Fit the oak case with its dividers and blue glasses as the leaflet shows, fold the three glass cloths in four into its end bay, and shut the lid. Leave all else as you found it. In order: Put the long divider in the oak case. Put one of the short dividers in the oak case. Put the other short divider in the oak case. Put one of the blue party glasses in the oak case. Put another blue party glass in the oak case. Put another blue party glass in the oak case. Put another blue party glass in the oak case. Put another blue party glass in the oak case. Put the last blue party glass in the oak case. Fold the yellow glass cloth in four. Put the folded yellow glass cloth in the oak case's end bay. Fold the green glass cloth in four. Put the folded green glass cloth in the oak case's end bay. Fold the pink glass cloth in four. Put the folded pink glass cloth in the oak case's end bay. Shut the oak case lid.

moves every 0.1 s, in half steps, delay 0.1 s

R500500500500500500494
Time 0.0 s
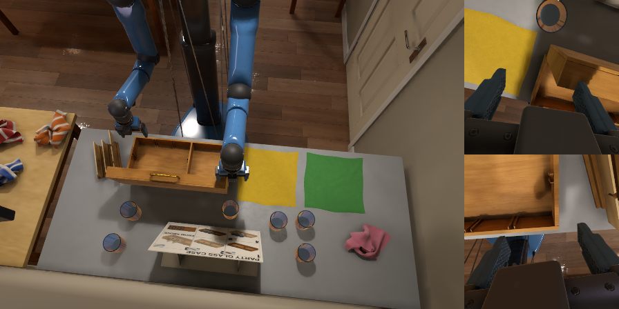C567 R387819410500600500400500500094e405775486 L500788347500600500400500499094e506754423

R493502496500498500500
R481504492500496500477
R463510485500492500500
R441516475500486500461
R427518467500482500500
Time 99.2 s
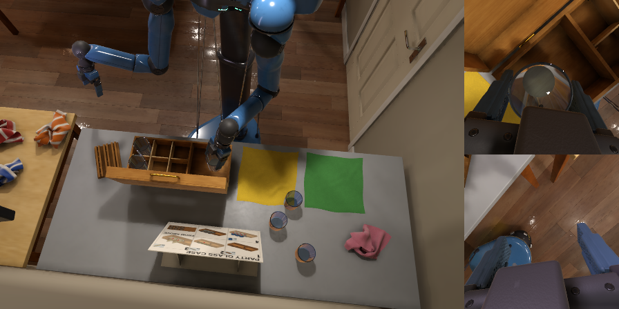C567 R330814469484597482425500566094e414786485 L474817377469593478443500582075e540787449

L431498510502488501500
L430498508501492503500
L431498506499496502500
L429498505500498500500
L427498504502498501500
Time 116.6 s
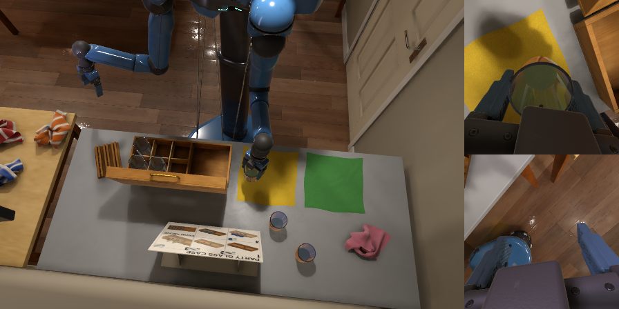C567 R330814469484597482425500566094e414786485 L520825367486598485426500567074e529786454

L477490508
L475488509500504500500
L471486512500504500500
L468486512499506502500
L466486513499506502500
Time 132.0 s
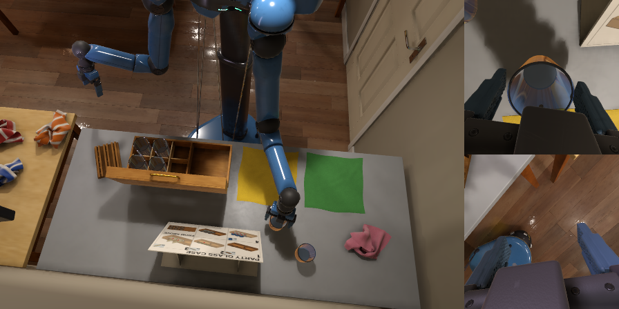C567 R330814469484597482425500566094e414786485 L549841314493598480406500534093e536782404

hold
L500500500500500500460
L500500500500500500460
L500500500500500500460
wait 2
L502498501500500500460
L499500502500500500490
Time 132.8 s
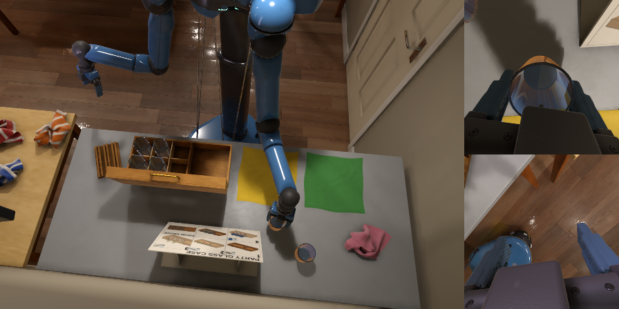C567 R330814469484597482425500566094e414786485 L550841314493598480406500534075e536782404

L500500500500500500490
L500500500500500500490
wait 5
L499498502
L499494502
L498490504
L496486507
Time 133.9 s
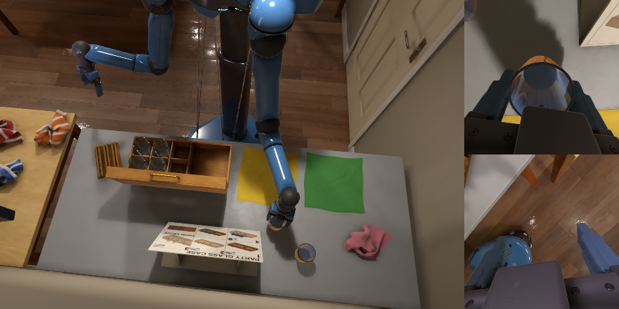C567 R330814469484597482425500566094e414786485 L549841314493598480406500534075e536782404

L494486511500502500500
L492484514
L490486522500504500500
L487488529500506500500
L482490533500506500500
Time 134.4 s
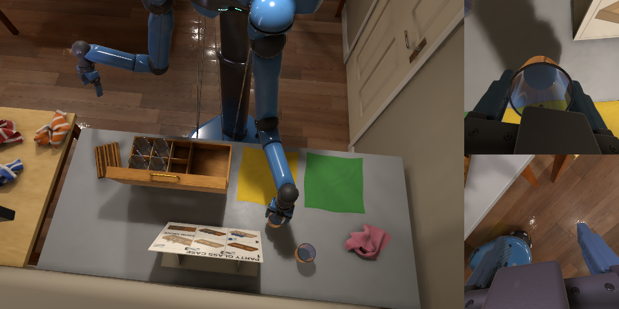C567 R330814469484597482425500566094e414786485 L547837318492598480407500536075e535784409

L479492539500508500500
L477492542500508500500
L476492544502508501500
L477492542500508500500
L479492543500508500500
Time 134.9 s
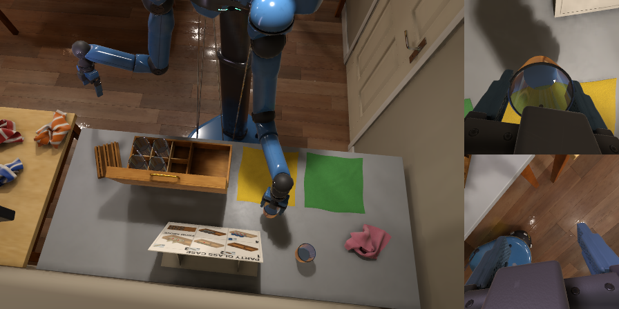C567 R330814469484597482425500566094e414786485 L541835329491598481410500543075e532787420

L478492545500510500500
L477492542500510500500
L475492541502508501500
L475490541502508501500
L474488540500510500500
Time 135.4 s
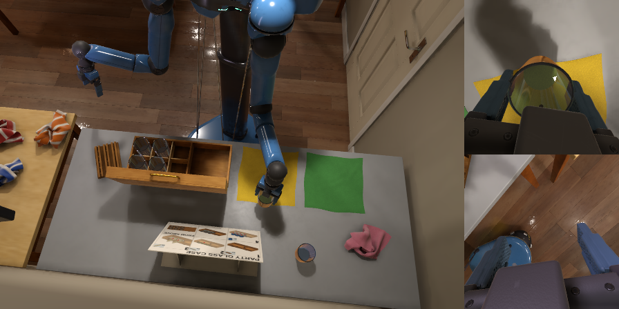C567 R330814469484597482425500566094e414786485 L535833341490598482413500550075e530788431

L474486540500512500500
L474486540500512500500
L474486540500510500500
L473486538500510500500
L476486537502510501500
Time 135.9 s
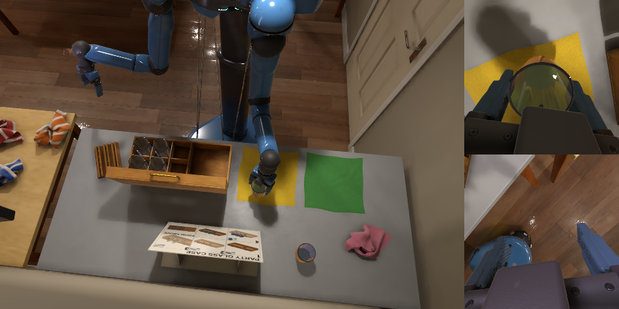C567 R330814469484597482425500566094e414786485 L528830352488598483419500559075e529788441

L478488533502508501500
L479488530499508502500
L481490526500508500500
L486492522500506500500
L489494517500504500500
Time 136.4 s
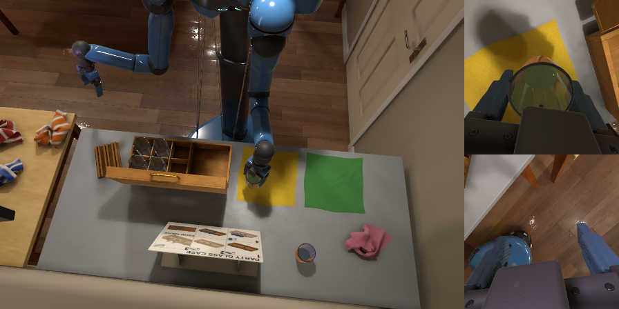C567 R330814469484597482425500566094e414786485 L522827361487598485424500565075e529787448

L492494511
L495496509500502500500
L496496507
hold
hold
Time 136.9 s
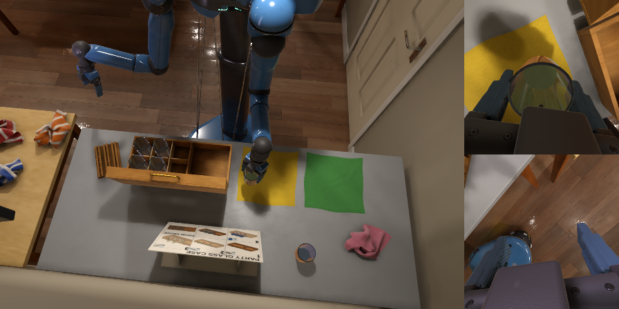C567 R330814469484597482425500566094e414786485 L520826363487598485425500566075e529787450

hold
L500498500
L496496503500502500500
L493494505
L490494506500502500500
L485492508
L481490510500504500500
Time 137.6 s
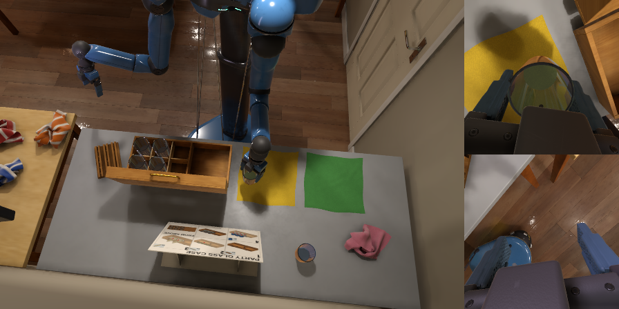C567 R330814469484597482425500566094e414786485 L519825364486598485426500567075e530787451

L477488513
L474486515499504502500
L472486519499506502500
L469484520502506501500
L464480521502506501500
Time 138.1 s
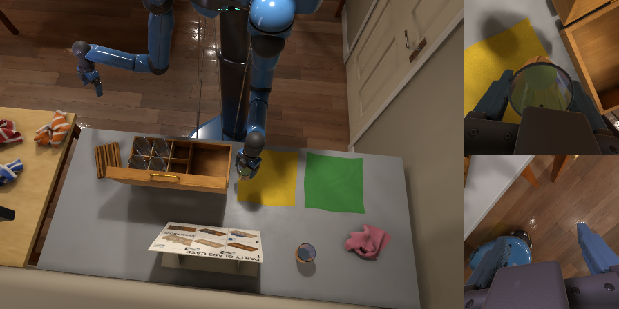C567 R330814469484597482425500566094e414786485 L512822368485598485429500570075e532786453

L459480521500508500500
L456484519500506500500
L455488517499504502500
L452490513499504502500
L451494510
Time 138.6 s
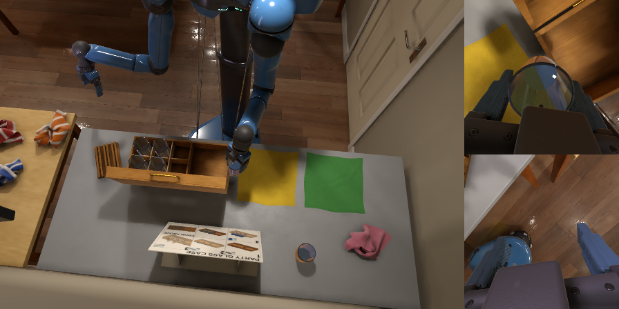C567 R330814469484597482425500566094e414786485 L500818374485598486433500574075e536786453

L450498509502502501500
L450498509
L450496509499502502500
L450496509499504502500
L451498507
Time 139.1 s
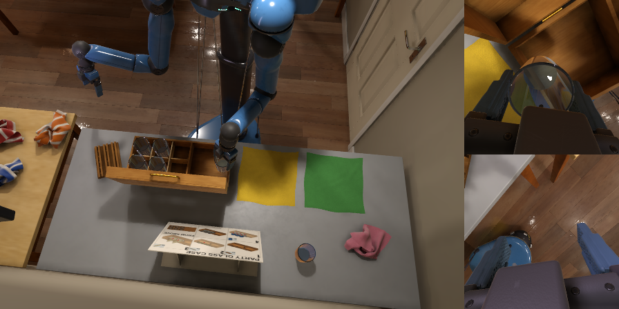C567 R330814469484597482425500566094e414786485 L486818376484598486434500575075e536787447

L451498507
L449498506500502500500
L449498506
L448498504
L449498502
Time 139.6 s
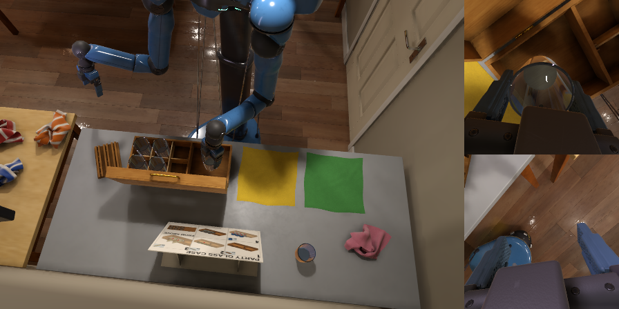C567 R330814469484597482425500566094e414786485 L472818378485598487435500576075e532788440

L449498502
L449498502
L451500503
L451498503
L449498502
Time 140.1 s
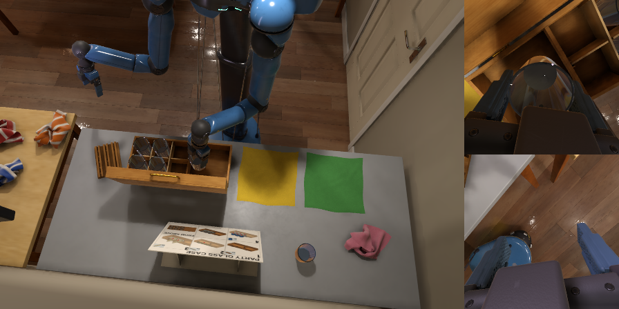C567 R330814469484597482425500566094e414786485 L458818379485598487435500576075e525788433

L448498499
L450500496
L453500495
L455498494
L458498493
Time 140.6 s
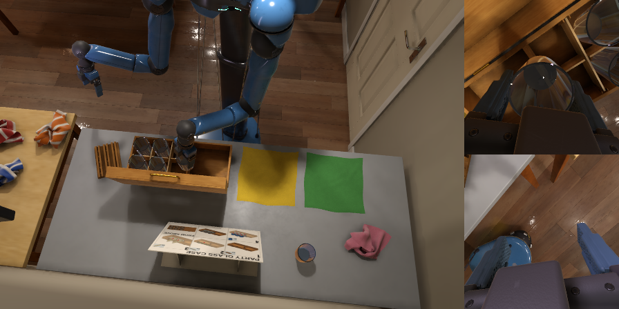C567 R330814469484597482425500566094e414786485 L444818378485598487435500576075e515787427

L464500494
L471502496
L477504497
L485506499
L492506498
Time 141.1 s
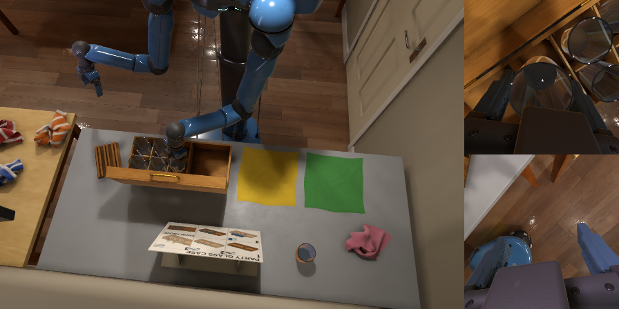C567 R330814469484597482425500566094e414786485 L435820377484598487435500576075e510785425

L496506500
L498506499
hold
L500500500
hold
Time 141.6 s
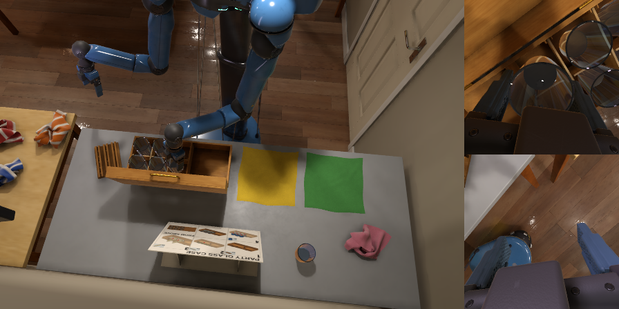C567 R330814469484597482425500566094e414786485 L434821376484598487435500576075e509785424

hold
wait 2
L500502500
L500506500
L502508501
L502508501
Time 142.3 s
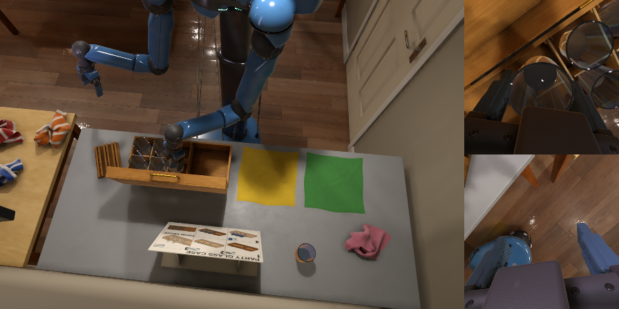C567 R330814469484597482425500566094e414786485 L434823376484598487435500576075e510785425

L500508500
L500510500
L501510503
L501510503
L500508500
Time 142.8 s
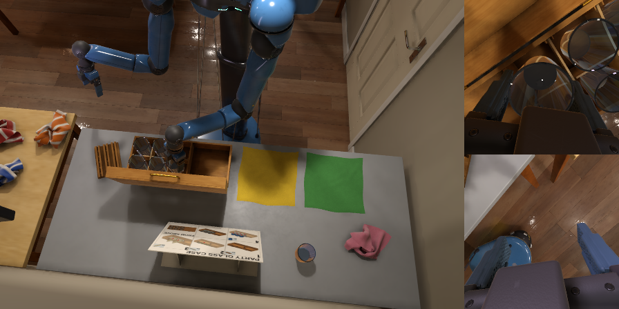C567 R330814469484597482425500566094e414786485 L434826377484598487435500576075e510786425

L500508500
L500510500
L500510500
L500508500
L502508501
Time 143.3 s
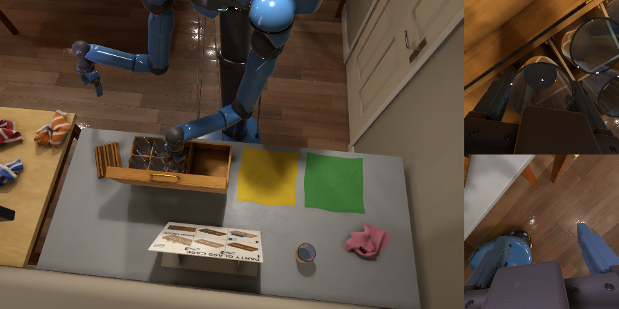C567 R330814469484597482425500566094e414786485 L434829376484598487435500576075e511786425

L502510501
L502510501
L500510500
L500510500
L500508500
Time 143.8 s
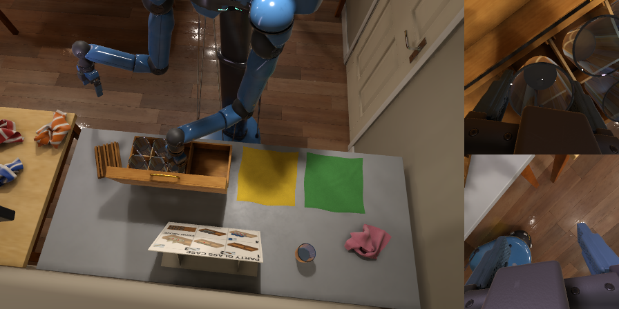C567 R330814469484597482425500566094e414786485 L434832376484598487435500576075e511786425

L502508501
L502510501
L499510502
L499508502
L500508500
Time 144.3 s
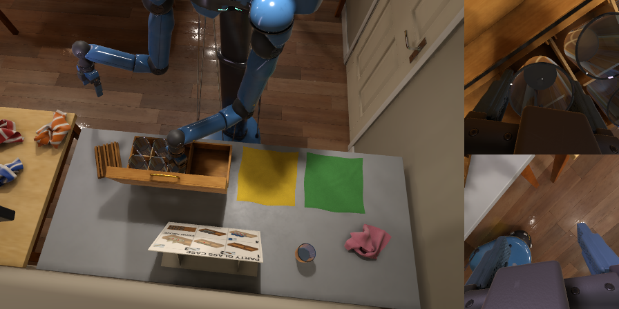C567 R330814469484597482425500566094e414786485 L434835377484598487435500576075e512786426

L502510501
L500510500
L500510500
L500506500
L502506501
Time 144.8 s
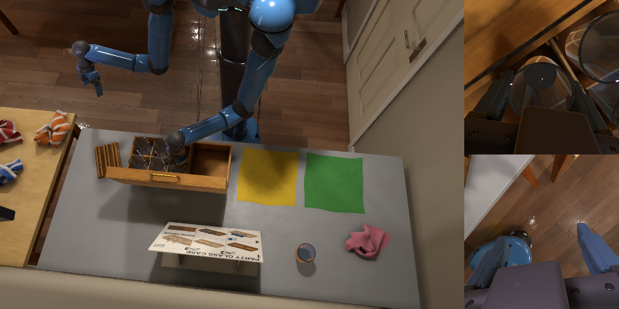C567 R330814469484597482425500566094e414786485 L434838377484598487435500576075e512786426

hold
L500500500
hold
hold
L500502500500500500510
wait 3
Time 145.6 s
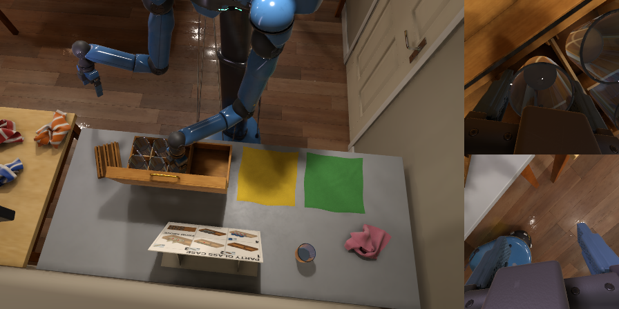C567 R330814469484597482425500566094e414786485 L434839377484598487435500576077e512786426

hold
hold
hold
hold
L502496501
L502492501
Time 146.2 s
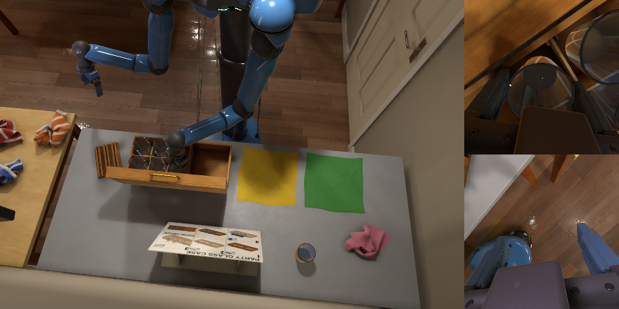C567 R330814469484597482425500566094e414786485 L434839377484598487435500576085e512786426

L504484502
L504478502
L504470505
L504464505
L509458505
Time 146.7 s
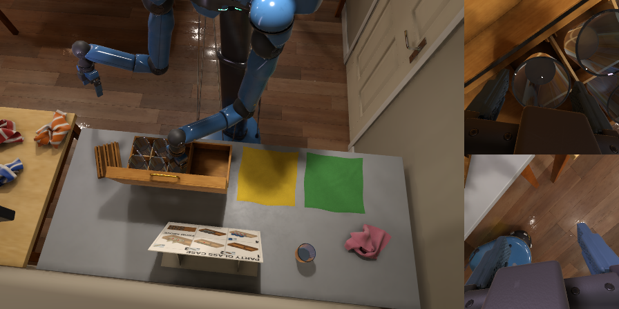C567 R330814469484597482425500566094e414786485 L435832377484598487435500576085e512786426

L516458504500500500503
L533466502499500502500
L552476501499500502505
L568482500
L577484501499500502508
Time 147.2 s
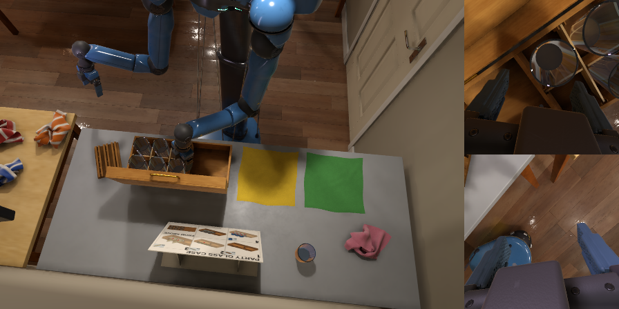C567 R330814469484597482425500566094e414786485 L446824378483598486435499576090e520787430

L584484500497500501500
L588486497497500501500
L588490493497496501500
L590496489497494501500
L589500487500492500500
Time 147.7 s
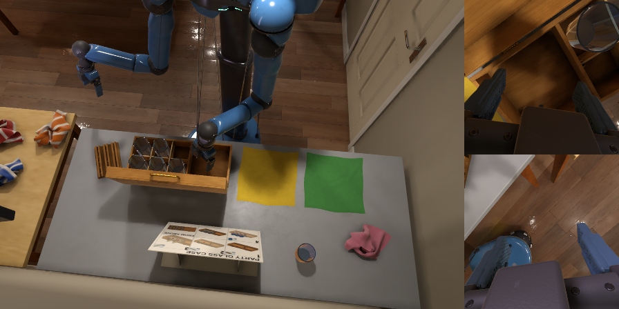C567 R330814469484597482425500566094e414786485 L470821376481597484434500575093e534788441

L588504484500490500500
L589504482498490499500
L589504482498490499500
L587504481498490499500
L587504478498488499500
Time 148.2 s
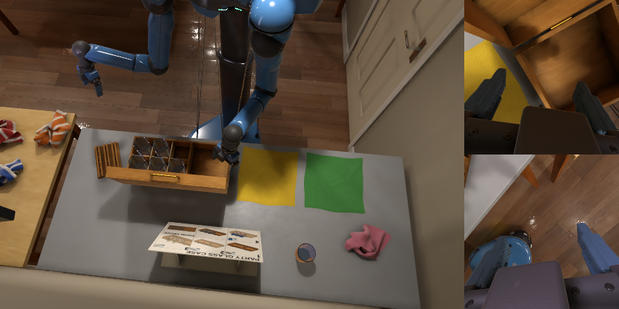C567 R330814469484597482425500566094e414786485 L494821372482597482427499569093e537786453

L582502465497484501500
L576500452497480501500
L572500441496478500500
L571502436496476500500
L571502436496474500500
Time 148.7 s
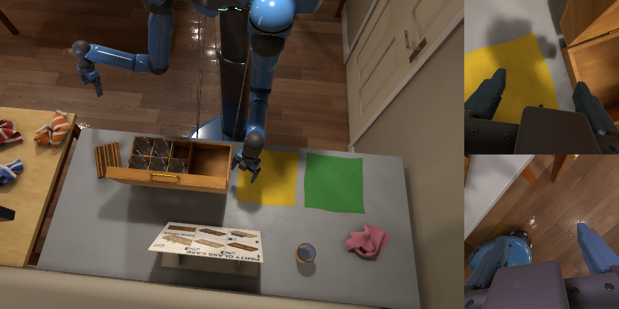C567 R330814469484597482425500566094e414786485 L515822359484596476416500554093e530787450

L570500438496476500500
L571498436496476500500
L571498436496474500500
L570500438496474500500
L570500438495476502500
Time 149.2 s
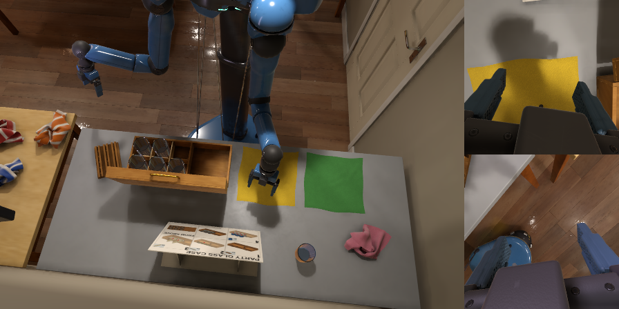C567 R330814469484597482425500566094e414786485 L534822342489595469406500534093e529788436

L569500435495476502500
L568500437496476500500
L563500434497478501500
L557500428498480499500
L552502424498482499500
